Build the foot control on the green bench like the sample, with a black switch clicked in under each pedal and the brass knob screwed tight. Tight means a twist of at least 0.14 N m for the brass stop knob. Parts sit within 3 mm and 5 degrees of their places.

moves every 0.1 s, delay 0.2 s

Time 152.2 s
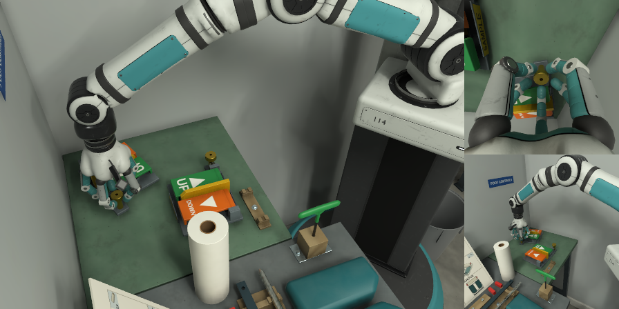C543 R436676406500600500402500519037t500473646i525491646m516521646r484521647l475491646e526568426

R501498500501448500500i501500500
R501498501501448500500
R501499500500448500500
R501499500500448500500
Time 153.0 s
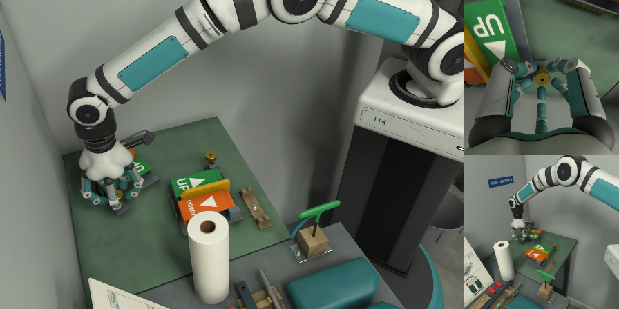C543 R436676406500600500484500401039t500472647i527491646m516522647r483523646l474491646e526568426

R501499500500448500500
R501499500500448500500
R501499500500448501500
R502499500500448501500
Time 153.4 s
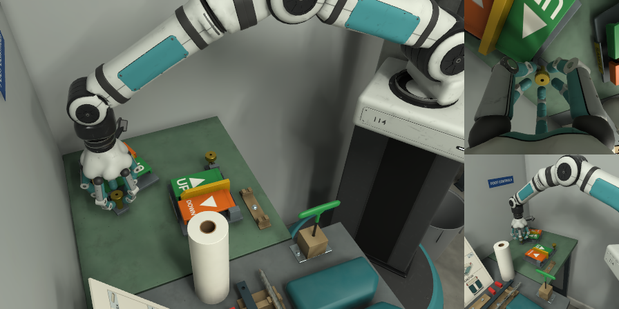C543 R436676406500600500560500420039t500472647i527491646m516522647r483523646l474491646e526568426

R502499500500450500500t500502500i499500500m499499500r500499500l501500500
R501499500500462500500t500505500i495501500m497496500r502497500l504502500
R501500501500476500500t500505500i492502500r505494500l507503500
R501499501500488500500t500505500i496502500m497496500r506493500l504501500
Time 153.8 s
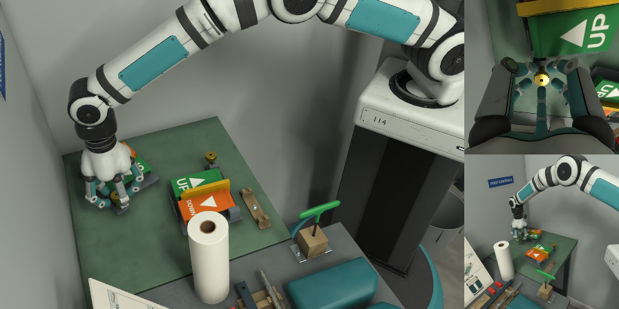C543 R436676406500600500598500478036t500474647i525492646m515521647r484522646l475492646e526568426

R501499500500498500500t500505500i495502500m497496500r503496500l504501500
R501500500500508500500t500503500i498501500m498498500r500499500
R501501500500518500500t500502498i495501498m497496497r502496497l504502498
R501501501500533501500t500505497i492503496m494493495r505492495l508503496
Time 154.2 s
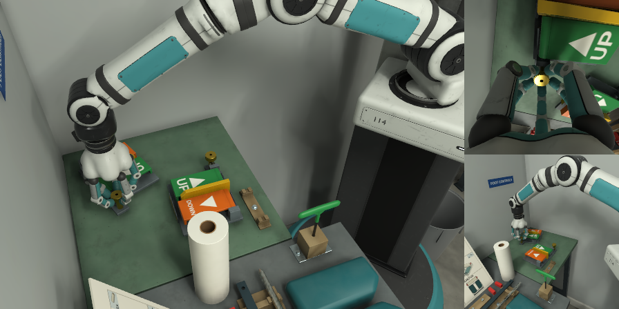C543 R436676406500600500598500480026t500480647i519494647m513517647r488518647l480494647e526568426

R501500500500546501500t500508495i488504493m492489492r508488492l512504493
R501499500500551500500m492490494r507489494l512503494
R501499500500552500500m492491494
R501499500500552500500t500506497i490504494
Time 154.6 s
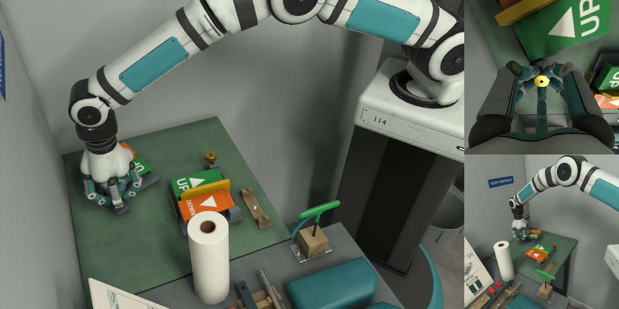C543 R436677406500600500563500422023t500481645i518494646m512515646r489517645l481494645e526568426

R501499500500552500500
R500499501500552500500m491492494
R500499501500552500500
R501499501500552501500
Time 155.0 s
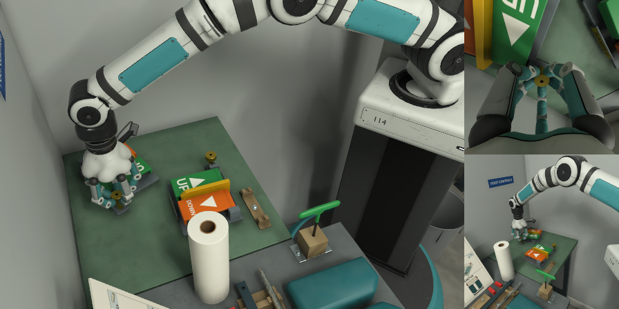C543 R437677406500600500498500400023t500481645i518494645m512515646r489517646l482494645e526569425

R501499501500553501500
R500498501500553500500
R500498501500552500500
R500499501500552500500
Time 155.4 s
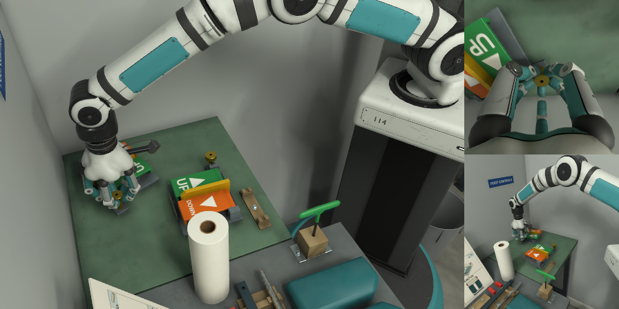C543 R437677406500600500427500432023t500481645i518494645m512515646r489516646l482494645e526568425

R500498501500552500500
R500498501500552501500
R501499501500552501500
R501498501500552500500
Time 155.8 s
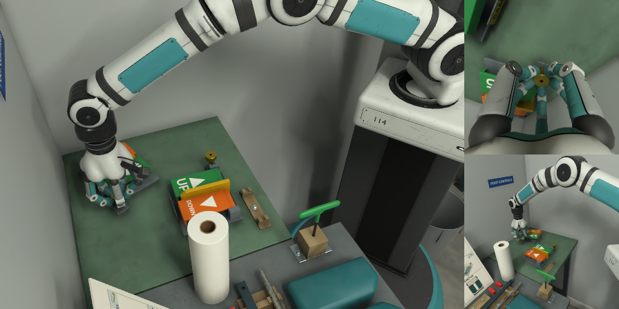C543 R436677406500600500400500505023t500480646i518494645m512515645r489516645l482493645e526569425

R500498501499552500500
R501498501500552501500
R501498501500553501500
R501498501500553500500
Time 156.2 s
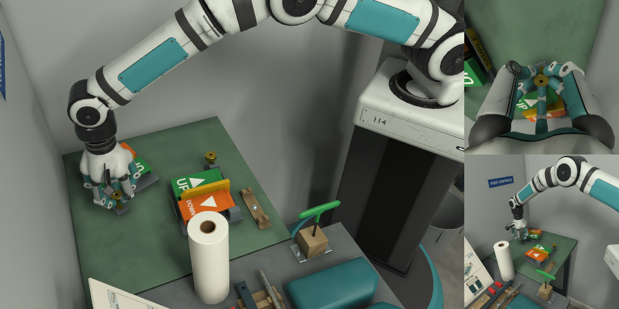C543 R436677406500600500434500575023t500480646i518494645m512515645r489516646l481493646e526568425

R501498501500550500500
R501498501500538500500
R501498501500524501500
R501498501500511501500
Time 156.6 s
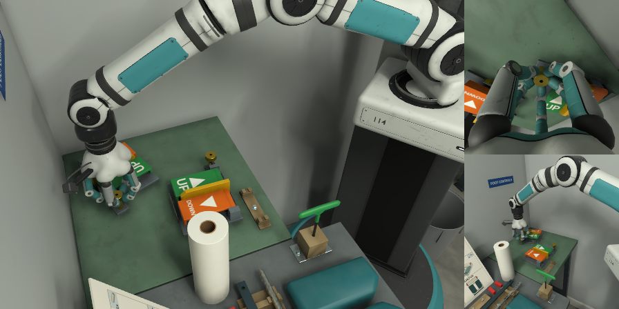C543 R436677406500600500500500600023t500480646i518494645m512515645r489516646l481493646e526569426

R501498501500503500500
Ri490505495m492493495r506491495l512504494
hold
Rt500506497i492504496m494495496r505493496l509503495
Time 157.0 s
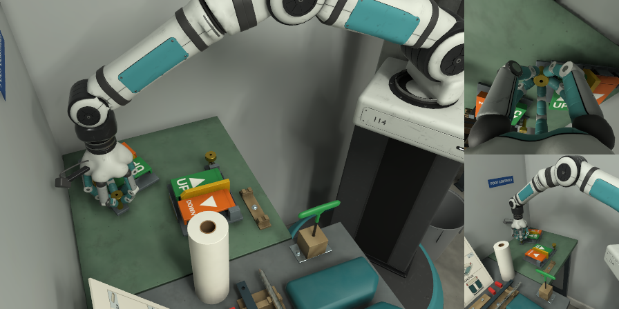C543 R436677406500600500510500599023t500480646i518494645m512515645r488516646l481493646e526569426

R501496501t500502499i497501499m498498499r502498499l503501499
R501495501500498501500t500499500i500499500m501500500r500501500l499500500
R501495501500492501500i501500500
R501496501500482500500t500500499i501500499m500501499r500501499
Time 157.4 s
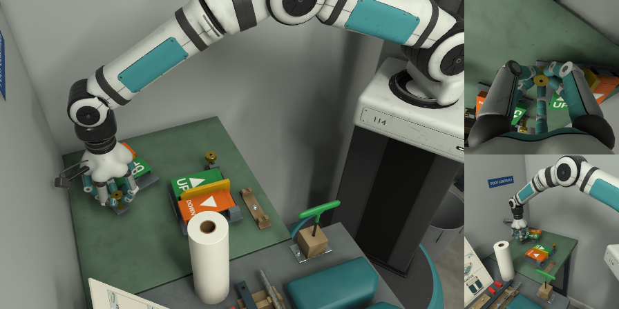C543 R436676406500600500507500600026t500479646i519493646m512516646r488517646l479492646e526568426

R501498500500467500500t500500499i501500499m501501499l500500499
R501499500500454500500t500498499i503499499m502503500r498502500l498500499
R502499500500449500500t500495500i505498500m503505501r497504500l495499499
R502499500500448500500t500494501i505498501m503505501r497504501l495499500
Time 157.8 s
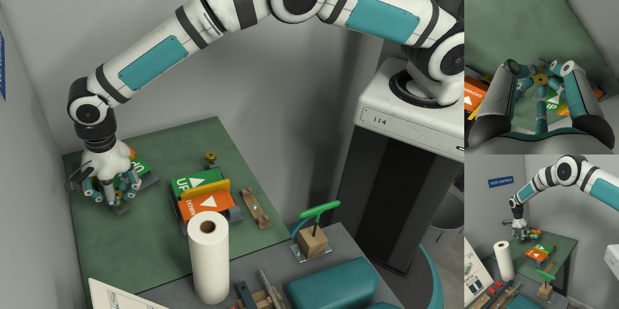C543 R436676406500600500454500589029t500477645i521493645m514517645r487518646l478492646e526568426

R501498500500448500500t500496501i504499501m502504501l496499501
R501498500500448500500t500499501r498502501l498500501
R501499500500448500500i502500501
R502499500500448500500
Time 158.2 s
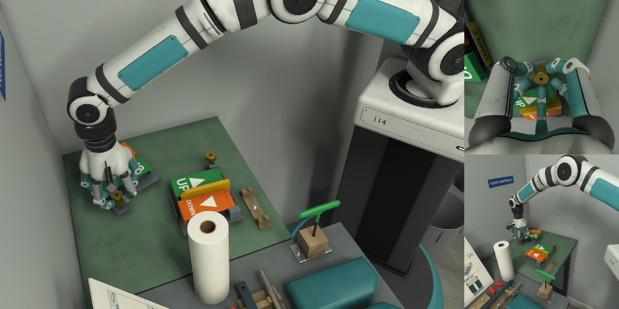C543 R436676406500600500407500538038t500472646i525491646m516522646r484521646l474491646e526568426

R502499500500448500500
R501499500500448501500
R501499501500448501500
R501498501500448500500
